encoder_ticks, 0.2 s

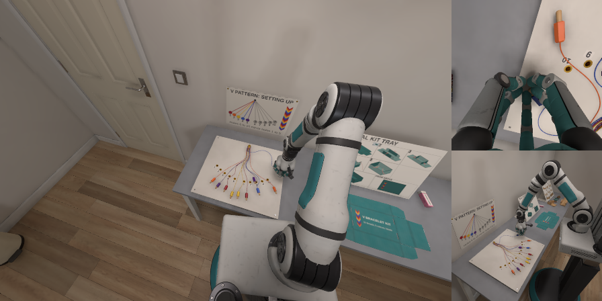R joints 9 43 114 -9 26 -42, 498 -87 854, -7 -6 -100, 75 66 -9, 15, tips 0 -16 146, 14 -5 146, 9 12 147, -9 13 147, -15 -5 147. Torso joints 767. Base. Camera 15 194 1703, 58 6 -81, 10 -100 0
2151,2540,3351,1944,2343,1571,15,0,-16,146,14,-5,146,9,12,147,-9,13,147,-15,-5,147,767,0,0,2048

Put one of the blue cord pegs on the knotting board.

2144,2540,3383,1944,2315,1642,11,0,-16,146,14,-5,146,5,12,145,-3,12,145,-14,-5,147,767,0,0,2048
